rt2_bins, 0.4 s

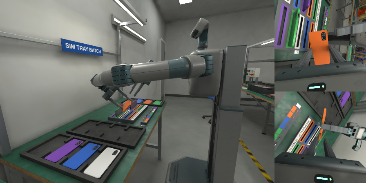R 529 150 1000, 50 29 -82, 71 41 58, 30. L 550 229 940, -65 -34 -68, -62 -28 73, 75. Base. Camera 152 997 1193, 37 -91 -19, -93 -37 -2

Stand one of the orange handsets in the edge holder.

0 128 128 128 128 128 128 195 128 118 133 125 141 134 127 128 128 128
